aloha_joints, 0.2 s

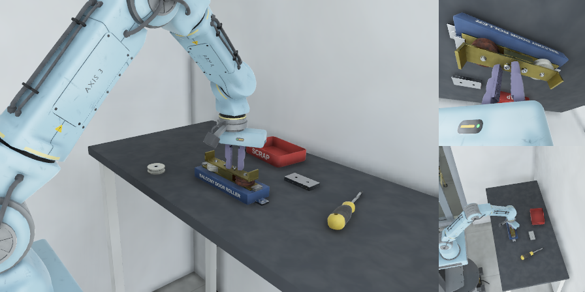R joints 5 35 19 98 -29 58 -29, 580 70 64, 0 0 -100, -54 84 0, 17. Torso joints 432. Base. Camera 9 -577 412, 60 73 -33, 77 -63 1
[0.093, 0.605, 0.327, 1.707, -0.508, 1.014, -0.512, 0.24, 0.432, 0.000, 0.000, 0.000]

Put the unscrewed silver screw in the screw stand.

[0.002, 0.600, 0.198, 1.691, -0.412, 1.007, -0.092, 0.24, 0.432, 0.000, 0.000, 0.000]
